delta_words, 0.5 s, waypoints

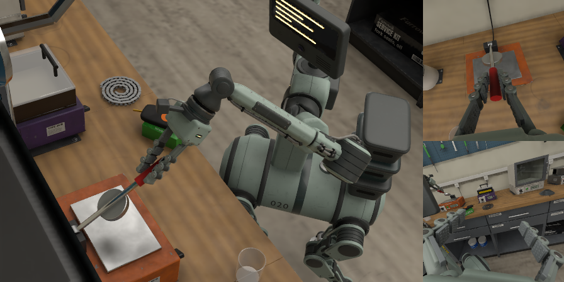R 294 1013 1740, -85 14 -50, -41 42 81, 116. L -32 983 851, -55 77 -34, -53 0 85, 21. Camera 1237, 7 72 69, 99 -10 0

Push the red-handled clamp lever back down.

R right 0 tipaway 0 L right 23 down 88 away 15 tipaway 0 close 10
